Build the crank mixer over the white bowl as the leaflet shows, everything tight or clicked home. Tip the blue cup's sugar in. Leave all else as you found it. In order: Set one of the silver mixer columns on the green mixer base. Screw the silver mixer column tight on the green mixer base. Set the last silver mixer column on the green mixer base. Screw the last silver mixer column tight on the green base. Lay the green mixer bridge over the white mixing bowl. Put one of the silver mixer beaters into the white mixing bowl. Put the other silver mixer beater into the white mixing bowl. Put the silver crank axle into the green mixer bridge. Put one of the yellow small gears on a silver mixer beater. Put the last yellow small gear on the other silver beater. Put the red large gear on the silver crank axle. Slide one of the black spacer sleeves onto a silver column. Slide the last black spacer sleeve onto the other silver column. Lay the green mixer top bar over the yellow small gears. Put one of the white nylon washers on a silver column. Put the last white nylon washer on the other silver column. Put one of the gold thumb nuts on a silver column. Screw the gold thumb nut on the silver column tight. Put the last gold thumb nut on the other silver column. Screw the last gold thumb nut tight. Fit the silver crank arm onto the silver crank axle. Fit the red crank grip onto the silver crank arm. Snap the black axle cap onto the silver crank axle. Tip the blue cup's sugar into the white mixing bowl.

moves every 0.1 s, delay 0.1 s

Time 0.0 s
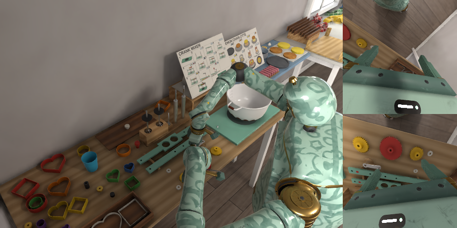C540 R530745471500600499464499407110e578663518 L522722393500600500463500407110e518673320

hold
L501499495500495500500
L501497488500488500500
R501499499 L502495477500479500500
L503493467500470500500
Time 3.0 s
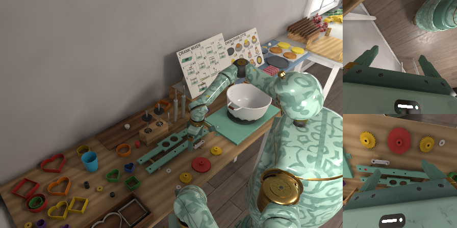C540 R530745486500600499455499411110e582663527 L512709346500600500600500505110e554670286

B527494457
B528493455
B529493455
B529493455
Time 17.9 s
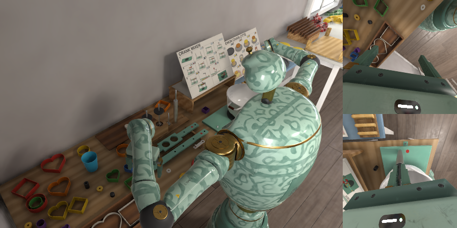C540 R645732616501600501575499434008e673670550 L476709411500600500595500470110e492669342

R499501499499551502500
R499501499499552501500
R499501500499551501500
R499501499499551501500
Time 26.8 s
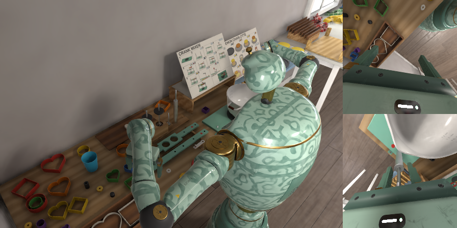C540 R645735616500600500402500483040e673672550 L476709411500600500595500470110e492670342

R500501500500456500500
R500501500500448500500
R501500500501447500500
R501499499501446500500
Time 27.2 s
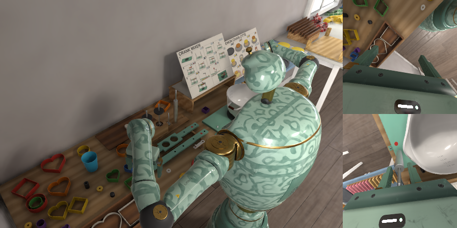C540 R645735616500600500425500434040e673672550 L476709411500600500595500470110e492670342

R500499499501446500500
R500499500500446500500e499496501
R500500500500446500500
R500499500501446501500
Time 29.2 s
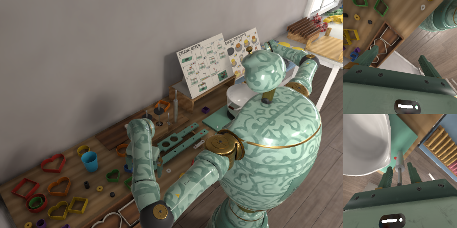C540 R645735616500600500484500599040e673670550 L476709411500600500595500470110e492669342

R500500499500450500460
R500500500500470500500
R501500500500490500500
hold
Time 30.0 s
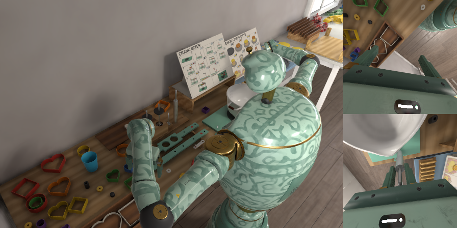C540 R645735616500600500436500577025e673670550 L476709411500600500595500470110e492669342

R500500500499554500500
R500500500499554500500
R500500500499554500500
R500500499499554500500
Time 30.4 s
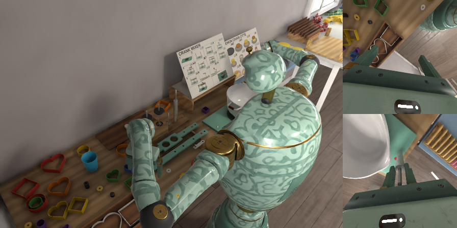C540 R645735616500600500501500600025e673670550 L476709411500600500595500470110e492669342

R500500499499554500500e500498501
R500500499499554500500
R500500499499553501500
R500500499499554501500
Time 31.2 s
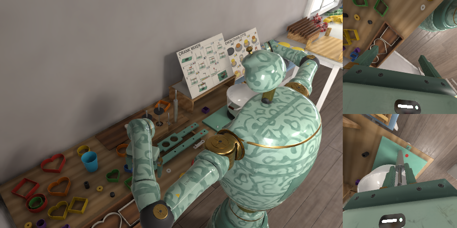C540 R645735616500600500598500480025e673671550 L476709411500600500595500470110e492669342

R499500499499553500500
R499500499499554500500e500498501
R499500499499554500500
R499500499499554500500
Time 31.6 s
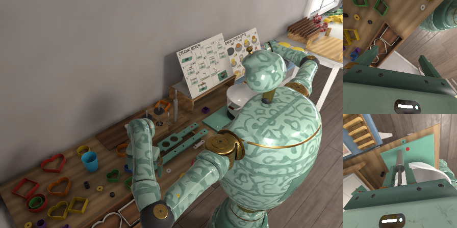C540 R645735616500600500560500420025e673671550 L476709411500600500595500470110e492669342

R499500499499554500500
R499499499499553501500
R499499499499554501500
R499499500498554501500
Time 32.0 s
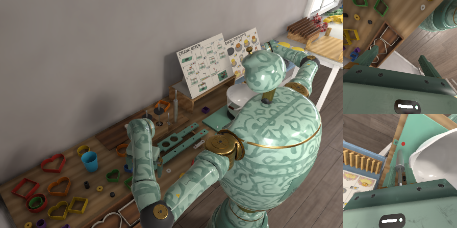C540 R645735616501600501481501402025e674672550 L476709411500600500595500470110e492669342

R499499500498553501500
R499500500499553500500
R499500500499550500500e500497501
R499499500500531500500
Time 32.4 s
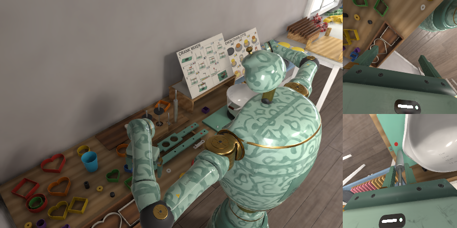C540 R645735616500600500410500456025e673672550 L476709411500600500595500470110e492669342

R499499500500511501500
hold
hold
R499499500500499500515
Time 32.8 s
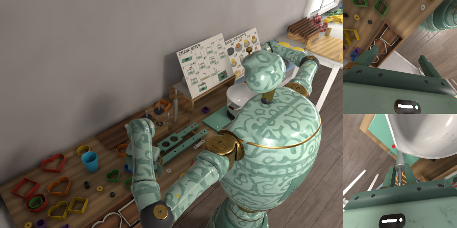C540 R645735616500600500401500483025e673671550 L476709411500600500595500470110e492669342

hold
R500500500
R501500500500500501500
R501500500500496501500
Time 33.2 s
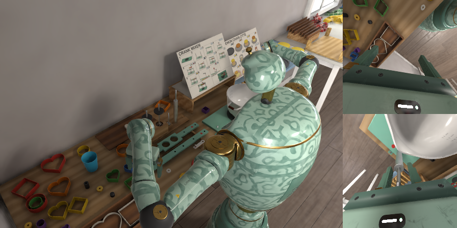C540 R645735616501600500402500482040e673671550 L476709411500600500595500470110e492669342

R501500500500477500500
R500501499501457500500
R500500499501448500500
R500500500501446500500
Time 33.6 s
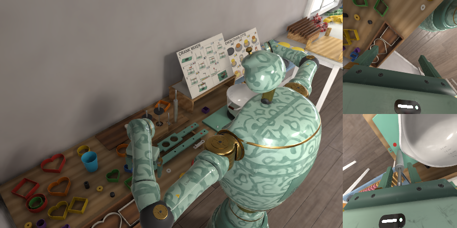C540 R645735616500600500409500459040e673672550 L476709411500600500595500470110e492669342

R500500500500446500500
R500500500500447500500
R500499500501446500500
R501499500501446500500
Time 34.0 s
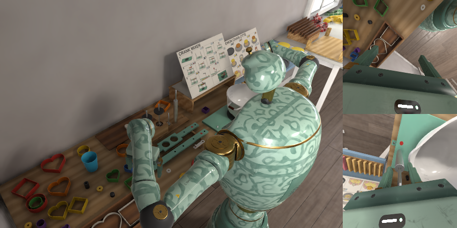C540 R645736616500600500478500402040e673672550 L476709411500600500595500470110e492669342

R501499500501446500500
R500500500501446500500e500496501
R500500500500447500500
R500499499500446500500
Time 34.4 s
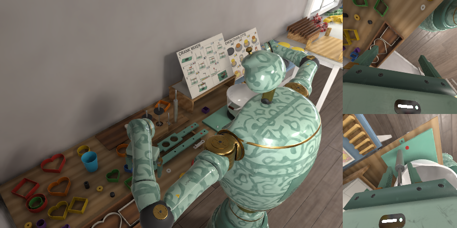C540 R645736616500600500557500418040e673671550 L476709411500600500595500470110e492669342

R501500499501446500500
R500500500501446501500
R500500500500446500500
R500499500501446500500
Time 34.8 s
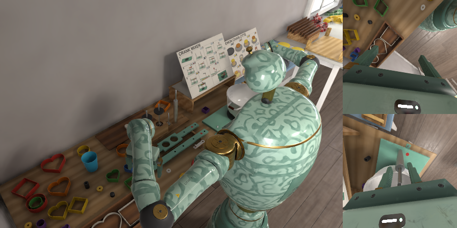C540 R645736616500600500597500476040e673671550 L476709411500600500595500470110e492669342

R500499500501447500500
R501499500501446500500
R500499500500446500500
R500500500500446500500e500497501
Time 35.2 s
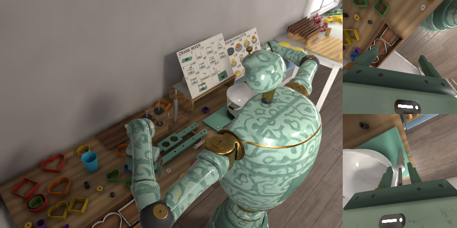C540 R645736616500600500577500564040e673671550 L476709411500600500595500470110e492669342

R500500500500447501500
R500499499500447501500
R501499499501446500500
R501500500501446500500
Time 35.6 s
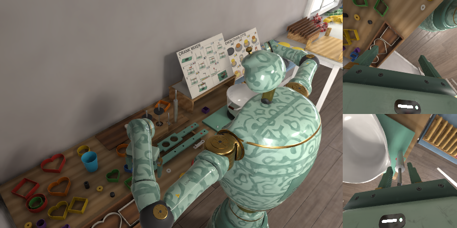C540 R645736616500600499505501600040e673670550 L476709411500600500595500470110e492669342

R500500500501446500500
R500500500500450500460
R500499500500469500500
hold
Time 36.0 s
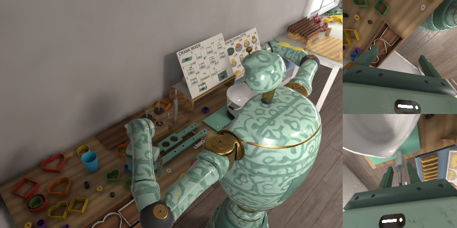C540 R645736616500600500438500579038e673670550 L476709411500600500595500470110e492669342

hold
R500499500500504500500e500497501
R500499500500523500500e500497501
R500499500500544500500
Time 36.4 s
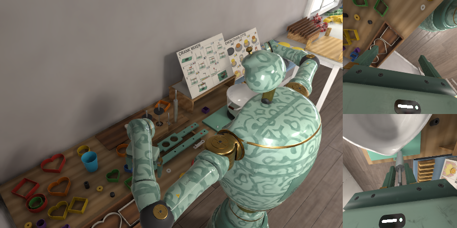C540 R645736616500600500426500568025e673670550 L476709411500600500595500470110e492669342

R500499500500553500500
R500499500499553500500
R500499500499553500500
R500499500499554500500
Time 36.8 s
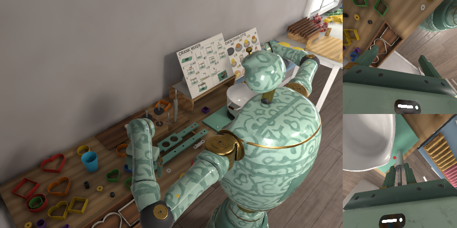C540 R645736616500600500481500598025e673670550 L476709411500600500595500470110e492669342

R500499499499554500500
R500499499499554500500
R500499499499554500500e500498501
R500499499499554500500
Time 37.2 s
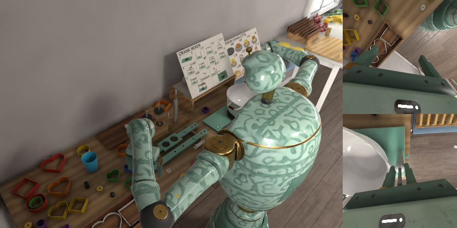C540 R645736616500600500559500580025e673671550 L476709411500600500595500470110e492669342

R499499500499554500500
R499499499499554500500
R500499499500554501500
R500499499500554500500
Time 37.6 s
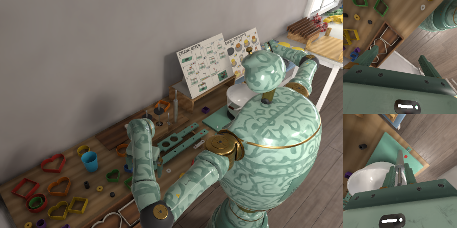C540 R645736616501600500599500511025e673671550 L476709411500600500595500470110e492669342

R499499499499554500500
R499499499499554500500
R499499499499553500500e500498501
R499499499499554500500
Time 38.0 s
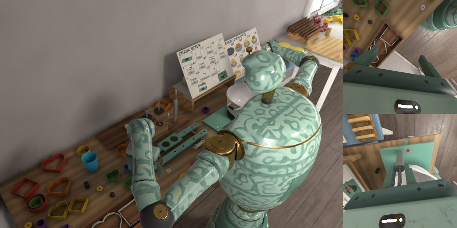C540 R645736616500600500568500427025e673671550 L476709411500600500595500470110e492669342

R499499499499554500500
R499499499499554500500
R499499499499554500500
R499499499499554501500
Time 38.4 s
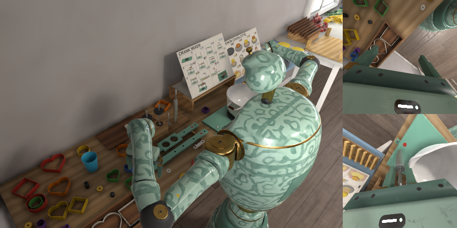C540 R645736616500600501502501400025e674671550 L476709411500600500595500470110e492669342

R499499499499554501500
R499499500498554501500
R499499500498554501500e499496501
R499499499499550501500
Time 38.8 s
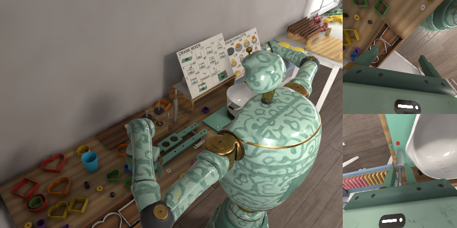C540 R645736616501600500421501439025e673672550 L476709411500600500595500470110e492669342

R499499500500531501500
hold
hold
hold
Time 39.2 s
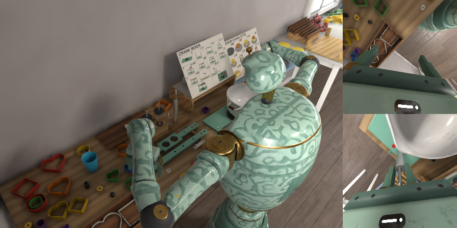C540 R645736616500600500402500483025e673671550 L476709411500600500595500470110e492670342

R499499500500500500515
hold
hold
hold
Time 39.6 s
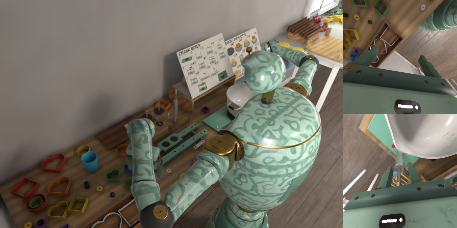C540 R645736616501600500401501483040e673671550 L476709411500600500595500470110e492669342

R501500499500487501500
R501501499500465501500
R501501500500451500500
R500500500501447500500
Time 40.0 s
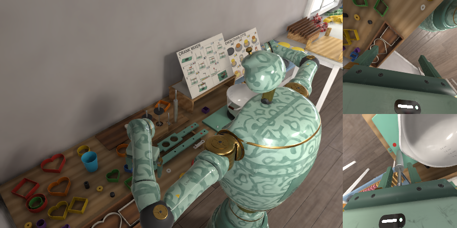C540 R645736616500600500413499450040e673671550 L476709411500600500595500470110e492669342

R500500500501446500500
R501500500501446500500
R501499500501446500500
R500499499501446500500
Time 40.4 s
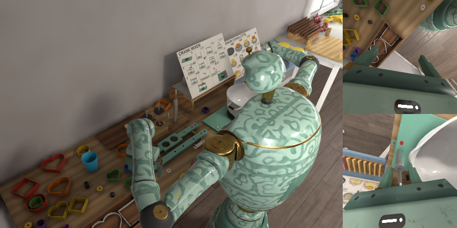C540 R645736616500600500478500402040e673672550 L476709411500600500595500470110e492670342

R500500499501446500500
R500500500500446500500
R500499500500446500500
R500499500501446500500e501497500
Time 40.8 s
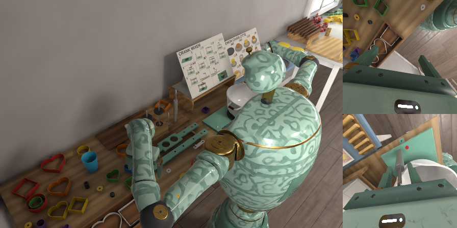C540 R645736616500600499557500418040e673672550 L476709411500600500595500470110e492670342

R501500500501446500500
R500499500501446500500
R500499500501447500500
R500500500501447500500
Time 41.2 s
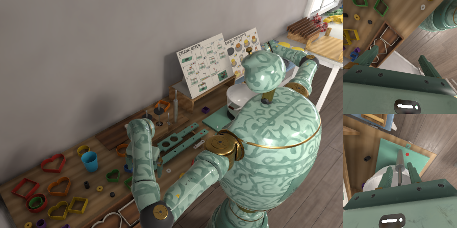C540 R645736616500600500599500487040e673671550 L476709411500600500595500470110e492669342

R500500500500446500500
R500499500500446500500
R500499500501447501500e501496500
R501500499501446501500
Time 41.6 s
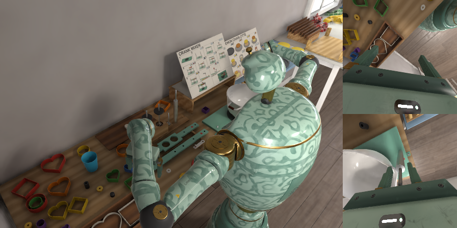C540 R645736616500600500583500555040e673671550 L476709411500600500595500470110e492669342

R501500499500446500500
R501500500500447500500
R500499500501447500500
R500499500501446500500
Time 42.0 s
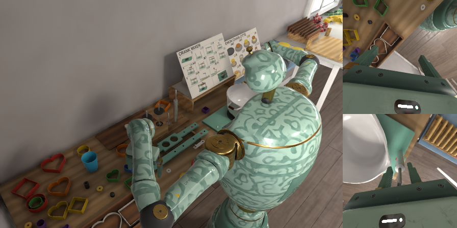C540 R645736616500600500516500599040e673670550 L476709411500600500595500470110e492669342

R500499500500446500500
R500500500500446500500
R500500500501458500460
R500500499500480500500
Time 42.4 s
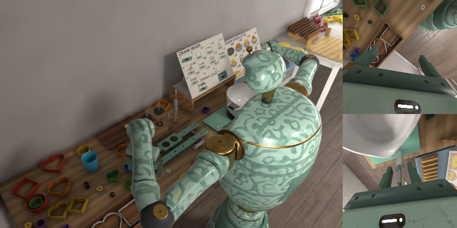C540 R645736616500600500438500578040e673670550 L476709411500600500595500470110e492669342

hold
hold
R500499500500513500500
R500499500500534500500
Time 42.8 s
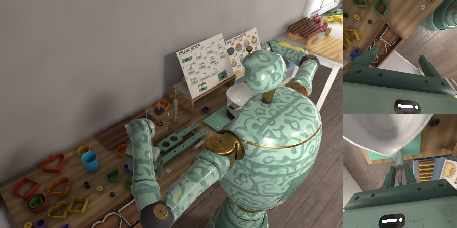C540 R645736616500600500425500566025e673670550 L476709411500600500595500470110e492669342

R500499500500548500500e499497500 Le501500500
R500499500499551500500
R500499500499552500500
R500499500499552500500
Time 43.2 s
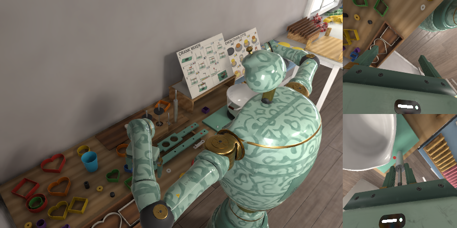C540 R645736616500600500489500599025e673670550 L476709411500600500595500470110e492669342

R500499499499552500500
R500499499499552500500
R500499499499552500500
R500499499499553500500
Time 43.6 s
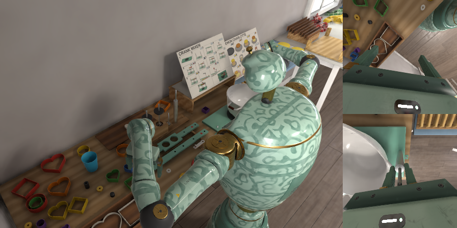C540 R645736616500600500564500577025e673670550 L476709411500600500595500470110e492669342

R500499499499553500500
R500499499499552500500
R499499499499552501500
R499499499499552501500
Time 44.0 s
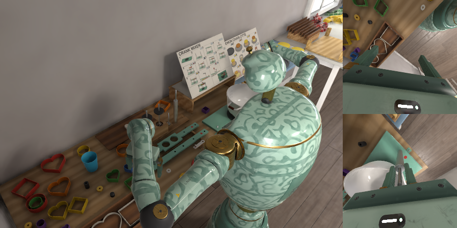C540 R645736616501600500600499507025e673671550 L476709411500600500595500470110e492669342

R499499499499552500500e500498501
R499499499500553500500
R500499499499553500500
R500499499499552500500
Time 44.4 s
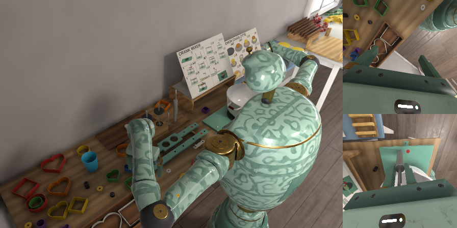C540 R645736616500600500574500433025e673671550 L476709411500600500595500470110e492669342

R499499499499552500500
R499499499499553500500
R499499500499554500500
R500500500499553500500
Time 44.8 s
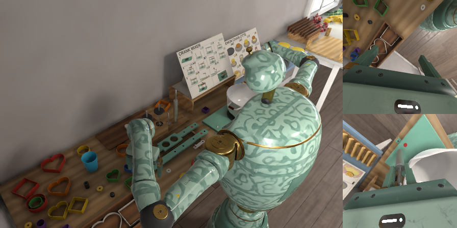C540 R645736616500600500504500400025e673672550 L476709411500600500595500470110e492669342

R501500499500553500500e501497500 Le501500500
R501500499499553500500
R500499499499541500500
R500500499499520500500
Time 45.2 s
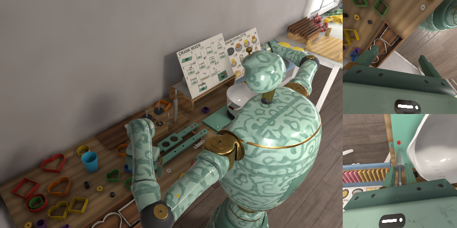C540 R645736616500600500439500421025e673671550 L476709411500600500595500470110e492669342

hold
R500500499500501500500
hold
hold
R500499499500500500519
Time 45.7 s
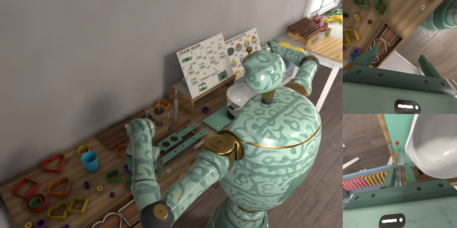C540 R645736616500600500426500433025e673671550 L476709411500600500595500470110e492669342

hold
hold
R500500500
R500495500
